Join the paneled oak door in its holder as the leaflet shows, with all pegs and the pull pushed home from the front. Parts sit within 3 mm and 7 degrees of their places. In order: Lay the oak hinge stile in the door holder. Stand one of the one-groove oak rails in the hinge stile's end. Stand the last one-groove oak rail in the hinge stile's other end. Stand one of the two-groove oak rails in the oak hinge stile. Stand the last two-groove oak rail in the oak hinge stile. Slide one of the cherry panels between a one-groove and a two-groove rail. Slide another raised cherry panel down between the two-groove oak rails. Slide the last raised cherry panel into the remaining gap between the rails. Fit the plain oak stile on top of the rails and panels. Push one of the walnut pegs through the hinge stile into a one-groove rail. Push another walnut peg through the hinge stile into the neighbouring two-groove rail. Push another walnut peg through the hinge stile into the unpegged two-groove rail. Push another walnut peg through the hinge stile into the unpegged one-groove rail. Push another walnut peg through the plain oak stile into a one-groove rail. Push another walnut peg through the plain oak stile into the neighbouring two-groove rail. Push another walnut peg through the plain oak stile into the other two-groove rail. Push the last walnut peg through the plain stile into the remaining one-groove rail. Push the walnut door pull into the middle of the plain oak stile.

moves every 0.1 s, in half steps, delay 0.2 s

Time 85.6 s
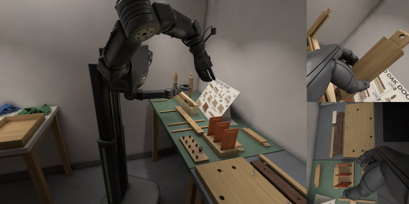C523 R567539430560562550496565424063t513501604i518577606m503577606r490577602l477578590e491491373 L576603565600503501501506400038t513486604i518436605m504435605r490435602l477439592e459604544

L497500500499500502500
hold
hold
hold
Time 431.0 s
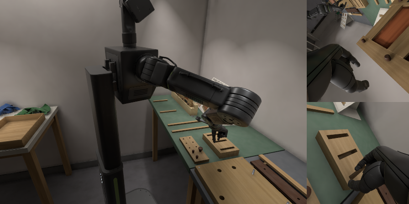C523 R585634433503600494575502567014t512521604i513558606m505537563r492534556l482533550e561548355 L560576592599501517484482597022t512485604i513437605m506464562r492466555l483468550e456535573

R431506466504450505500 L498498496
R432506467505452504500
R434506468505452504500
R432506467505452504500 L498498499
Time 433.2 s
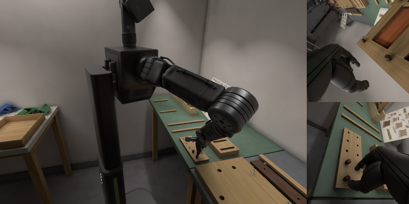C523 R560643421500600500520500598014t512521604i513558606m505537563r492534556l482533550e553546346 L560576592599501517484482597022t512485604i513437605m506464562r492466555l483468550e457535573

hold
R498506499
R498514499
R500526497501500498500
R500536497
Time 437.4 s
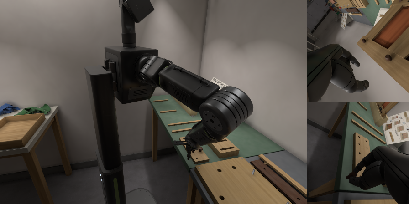C523 R545641412501600500520499598003t513528604i514548605m506538553r491535547l482535543e544543339 L560576592599501516484482597022t512485604i513437605m506464562r492466555l483468550e457535573

hold
Rt502511496r500501499
hold
hold
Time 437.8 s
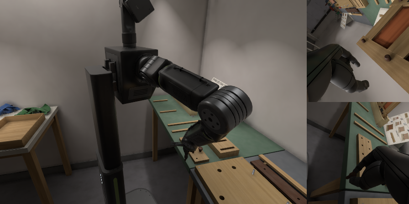C523 R543641411500600500520499598003t513528604i514548605m506538553r491535547l482535543e544542339 L560576592599501516484482597022t512485604i513437605m506464562r492466555l483468550e457535573

R498500499
B500501502
B499502509
B499503518
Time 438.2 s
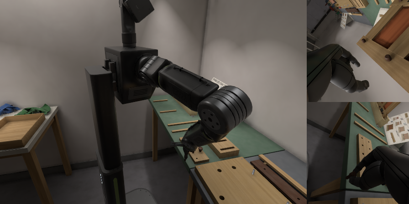C523 R543642412500600500520499598003t513528604i514548605m506538553r491536547l482535543e544542339 L560576592599501517484482597022t512485604i513437605m506464562r492466555l483468550e456535573

B498505528
B497507537
B497509546
B496510554
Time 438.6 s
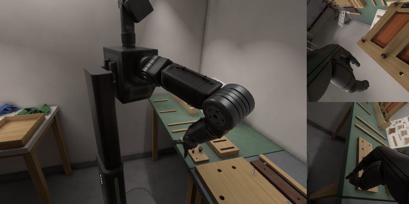C523 R544642419500600501512499599003t513528604i514548605m506538553r491536547l482535543e550542347 L547576600597501524476482596022t512485604i513437605m506464562r492466555l483468550e445535574

B495512561
B495513568
B495514573
B494514578
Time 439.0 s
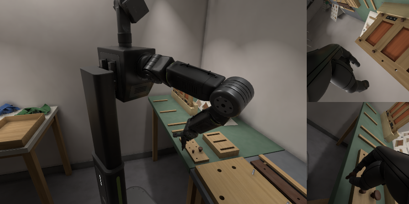C523 R542642437500600501495499600003t513528604i514548605m506538553r491536547l482535543e561542367 L514576615591501541460482590022t512485604i513437605m506464562r492466555l483468550e418535572

B493515581
B493516583
B493516584
B494516584
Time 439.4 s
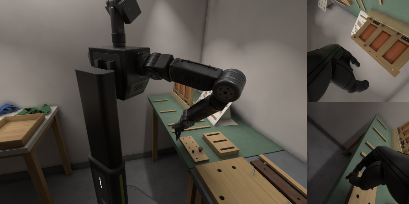C523 R535642459500600501471500596003t513528604i514548605m506538553r491536547l482535543e570542396 L466576627579501561440482578022t512485604i513437605m506464562r492466555l483468550e383535561

B494515583
B494515580
B494514576
B494514571
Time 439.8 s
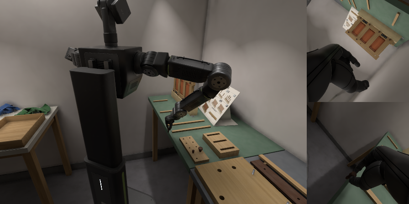C523 R523642481500600500449500586003t513528604i514548605m506538553r491536547l482535543e572542427 L416576626562501578423482562022t512485604i513437605m506464562r492466555l483468550e351535543

B495513566
B495511559
B496509552
B497508544
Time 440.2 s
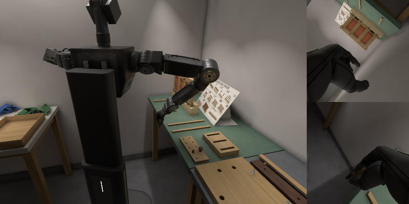C523 R509641495500600500433500575003t513528604i514548605m506538553r491536547l482535543e568542452 L375576617546501589413482545022t512485604i513437605m506464562r492466555l483468550e329535523

B498507535
B498505525
B499503515
hold
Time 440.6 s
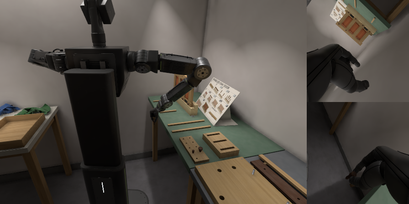C523 R501641502500600500426500567003t513528604i514548605m506538553r491536547l482535543e564542465 L355576608536501593408482536022t512485604i513437605m506464562r492466555l483468550e318535510

hold
hold
hold
hold
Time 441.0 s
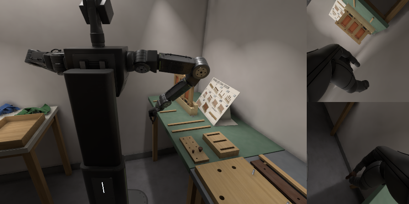C523 R501642502500600501425500566003t513528604i514548605m506538553r491536547l482535543e564542467 L353576608535501594408482535022t512485604i513437605m506464562r492466555l483468550e318535509

hold
R505492516505502494500
R514482538508504486500t503511497
R525468566512506477500
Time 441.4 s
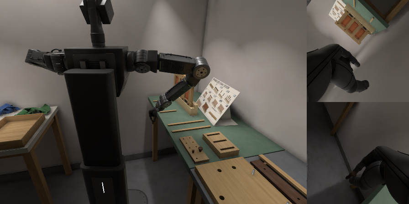C523 R501641503500600501425500566003t513528604i514548605m506538553r491536547l482535543e564542467 L353576608535501594408482535022t512485604i513437605m506464562r492466555l483468550e318535509

R534458588514508468500
R540450604519508462500
R542446614519510457500
R541446615521510456500t500511496
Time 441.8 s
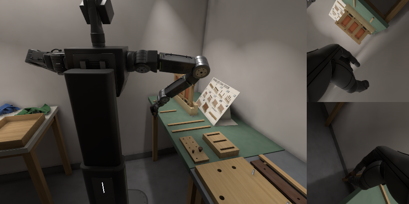C523 R507634519519598510429507570003t515528604i514548605m506538553r491536547l482535543e564541468 L353576608535501594408482535022t512485604i513437605m506464562r492466555l483468550e318535509

R541446615521510458500
R543446617522510457500
R543446619522510457500
R543446619522512457500
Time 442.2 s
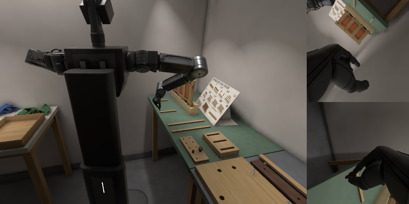C523 R514627536539590517435514574003t515528604i514548605m506538553r491536547l482535543e563543474 L353576608535501594408482535022t512485604i513437605m506464562r492466555l483468550e318535509

R543446617522512457500t499510497i501488495e483518570
R543446617522510457500e478518573
R545446621523510455500e474514578
R545446623523510455500
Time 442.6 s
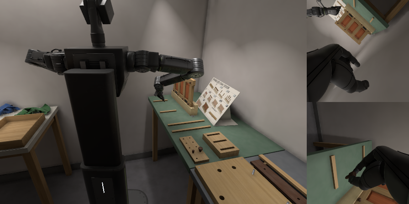C523 R522618555561576524444520580003t515528604i513548605m506538553r491536547l482535543e561546484 L353576608535501594408482535022t512485604i513437605m506464562r492466555l483468550e317535508

R547446625523512455500
R544446622523510455500
R543448619522510457500
R543448619523510455500
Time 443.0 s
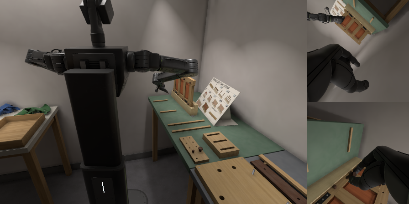C523 R530609576579555528454523586003t514528604i513548605m506538553r491536547l482535543e556549496 L353576608535501594408482535022t512485604i513437605m506464562r492466555l483468550e317535508

R545448621523510455500e449510579
R545448621523510455500
R546448619522510457500
R547450617522508457500
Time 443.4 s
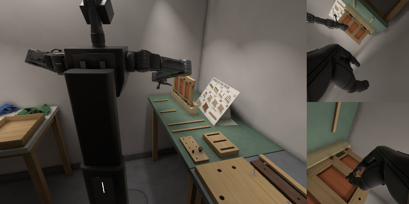C523 R537600596591531527465523591003t514527604i513548605m506538553r491536547l482535543e548550508 L353576608535501594408482535022t512485604i513437605m506464562r492466555l483468550e317535508

R548452613521508458500
R550462594518506466500
R550476570513504475500
R548490543
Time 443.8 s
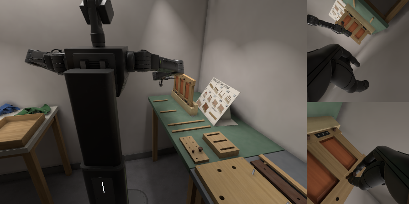C523 R545592615597507524475519595003t514527604i513548605m506538553r491536547l482535543e537553520 L353576608535501594408482535022t512485604i513437605m506464562r492466555l483468550e317535508

R540500523t499511497
R527502507
hold
hold
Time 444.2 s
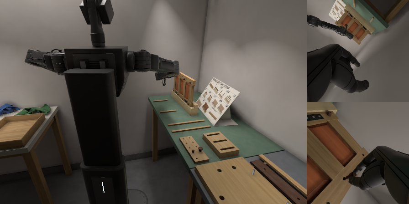C523 R552591621597500523477518596003t513527604i513547605m506538553r491536547l482535543e534554522 L353576608535501594408482535022t512485604i513437605m506464562r492466555l483468550e317535508

hold
hold
R503498500
R506498502500502500500
R508496503502504501500
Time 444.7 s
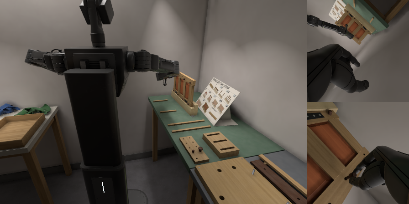C523 R553591621597500524477518596003t513527604i513547605m506538553r491536547l482535543e534554522 L353576608535501594408482535022t512485604i513437605m506464562r492466555l483468550e317535508

R508496503
R506496502502504501500
R507498500
R507498500500502500500
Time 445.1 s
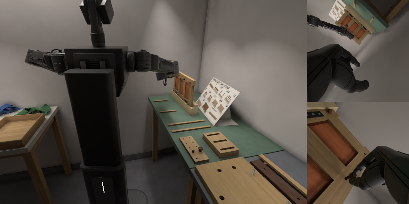C523 R554591622598500522478517596003t513527605i513547605m506538553r491536547l482535543e532554523 L353576608535501594408482535022t512485604i513437605m506464562r492466555l483468550e317535508

R510498500
hold
hold
hold
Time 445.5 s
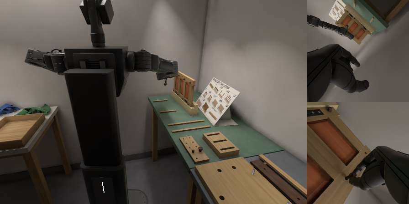C523 R555591622598500521479517596003t513527605i513547605m506538553r491536547l482535543e532554524 L353576608535501594408482535022t512485604i513437605m506464562r492466555l483468550e317535508

hold
hold
hold
R501498496
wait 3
R504498498t501512496i502490496
R508498499
R511500498500502500500
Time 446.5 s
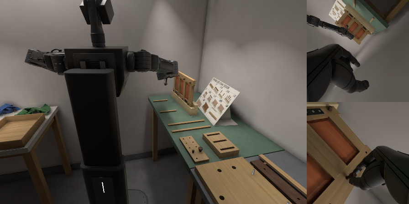C523 R555591622598500521479517596003t513527604i513547605m506538553r491536547l482535543e532554523 L353576608535501594408482535022t512485604i513437605m506464562r492466555l483468550e317535508

R514500498
R516500499
R516498499
R516498499
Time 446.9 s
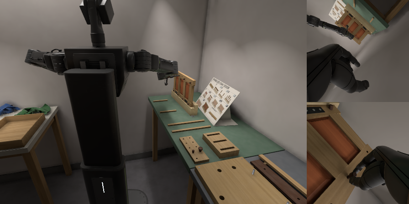C523 R557591623598500520480517596003t513528604i514548605m506538553r491536547l482535543e532555524 L353576608535501594408482535022t512485604i513437605m506464562r492466555l483468550e317535508

R516498499500502500500
R513498500
Re490496507
hold
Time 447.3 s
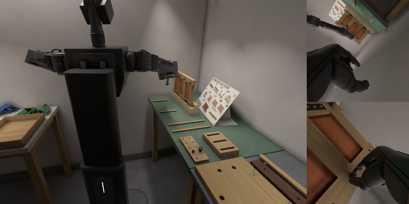C523 R560591623598500520481517597003t513528604i514548605m506538553r491536547l482535543e531555524 L353576608535501594408482535022t512485604i513437605m506464562r492466555l483468550e317535508

hold
hold
hold
R501500496t501508497i501492497
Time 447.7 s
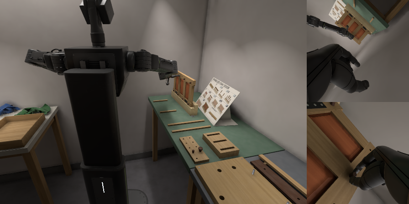C523 R560591623598500519481517597003t513528604i514548605m506538553r491536547l482535543e531554524 L353576608535501594408482535022t512485604i513437605m506464562r492466555l483468550e317535508

R499500494t500503499i500497499
Rt500499500i500501500
Rt500499500i500501500
R500498497t500498500i500502500
Rt500498500i500502500
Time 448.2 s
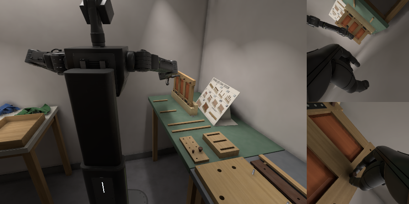C523 R560591623598500519481517597005t513526604i514549605m506538553r491536547l482535543e531554524 L353576608535501594408482535022t512485604i513437605m506464562r492466555l483468550e317535508

Rt500495500i500507500m500500501r500499501l500500501
R500498497t500490500i499513500m500501503l500499503
Ri499511500m500499504r500498505
Rt500494500m500500505r500499504l501498505
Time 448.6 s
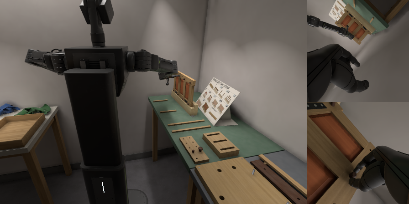C523 R560591623598500519481517597010t513523604i514554605m506538553r491536547l482535543e531554524 L353576608535501594408482535022t512485604i513437605m506464562r492466555l483468550e317535508

Rm500500505
Rm500500504r500500502l500500502
R498498496m500499503r500500502l500500502
R495498494m500499502
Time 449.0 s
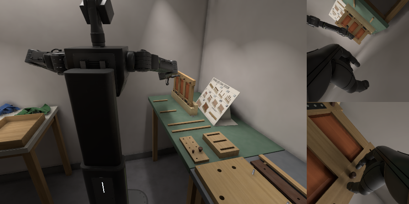C523 R560591623598500519481517597022t512516604i513563605m506538559r491534552l482533548e531554524 L353576608535501594408482535022t512485604i513437605m506464562r492466555l483468550e317535508

R486498492r500500502
R476498489r500500502
R466484485
R467458481
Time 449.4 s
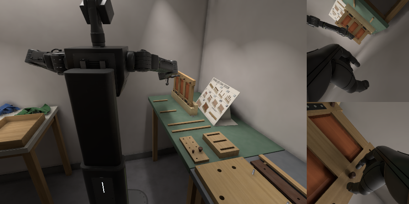C523 R558591623598500519481517597022t512515604i513563605m506537562r491534554l482533550e531554524 L353576608535501594408482535022t512485604i513437605m506464562r492466555l483468550e317535508

R475426474
R485396469e544448478
R495378466e545440476
R499370467
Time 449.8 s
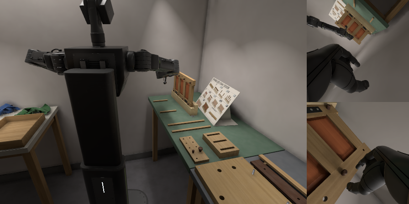C523 R553584620598501519481517597022t512515604i513563605m506537562r491534555l482533550e537549521 L353576608535501594408482535022t512485604i513437605m506464562r492466555l483468550e317535508

R501384471
R501406476
R500436483
hold
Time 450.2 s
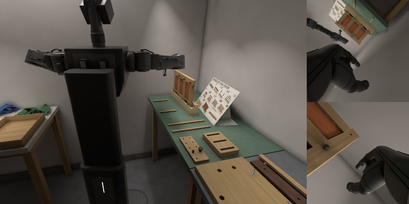C523 R553564615598501520481517597022t512515604i513563605m506537562r491534555l482533550e543541517 L353576608535501594408482535022t512485604i513437605m506464562r492466555l483468550e317535508

hold
hold
hold
hold
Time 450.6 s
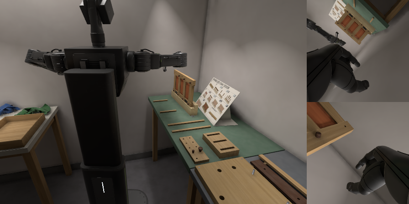C523 R553558614598500519481517597022t512515604i513563605m506537562r491534555l482533550e544539516 L353576608535501594408482535022t512485604i513437605m506464562r492466555l483468550e317535508

B500500495
B501499487
R502498497 B502498477
B502498468
B503497458
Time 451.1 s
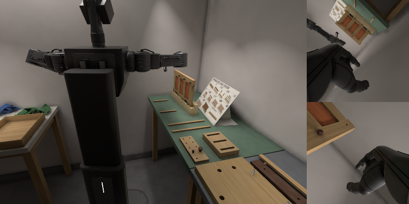C523 R556558611599500517483517597022t512515604i513563605m506537562r491534555l482533550e547539512 L357576610537501593409482537022t512485604i513437605m506464562r492466555l483468550e320535513

B503496450
B504496442
B504496435
B505495429
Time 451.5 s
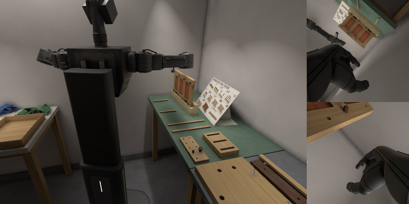C523 R578558595600500504496517598022t512515604i513563605m506537562r491534555l482533550e556539497 L380576620549501587414482549022t512485604i513437605m506464562r492466555l483468550e332535529

B505494425
B505494421
B505494418
B505494416
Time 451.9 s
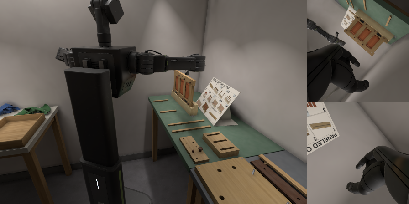C523 R608558564599500483517517597022t512515604i513563605m506537562r491534555l482533550e567539471 L420576629566501575426482565022t512485604i513437605m506464562r492466555l483468550e354535552

B505494416
B505494417
B505494419
B505494422
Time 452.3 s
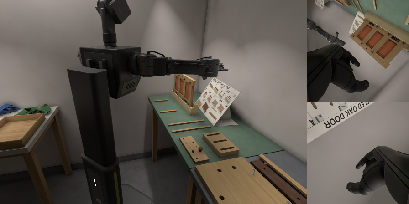C523 R636558514590500457543517589022t512515604i513563605m506537562r491534555l482533550e571539440 L473576628584501554447482583022t512485604i513437605m506464562r492466555l483468550e384535570

B505495427
B504495432
B504496439
B503496446
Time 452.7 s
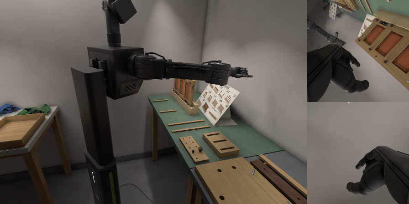C523 R647558475580500440559517579022t512515604i513563605m506537562r491534555l482533550e568539413 L509576619593501537464482592022t512485604i513437605m506464562r492466555l483468550e414535580

B503497454
B502497462
B502498472
B501499482
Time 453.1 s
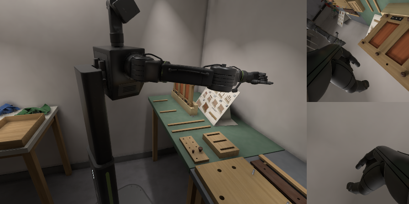C523 R650558444570500429570517569022t512515604i513563605m506537562r491534555l482533550e563539395 L536576607598501522478482596022t512485604i513437605m506464562r492466555l483468550e434535582

B501500491
hold
hold
hold
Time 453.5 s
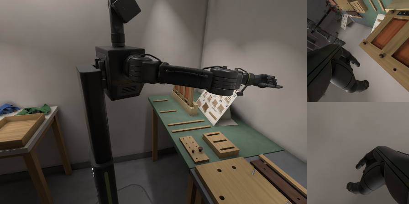C523 R650558434567500425573517566022t512515604i513563605m506537562r491534555l482533550e562539391 L544576602598501517483482597022t512485604i513437605m506464562r492466555l483468550e440535583

hold
hold
R485508496504498505500t500504500i500496500
R470520497507496510500t500505500i500495500
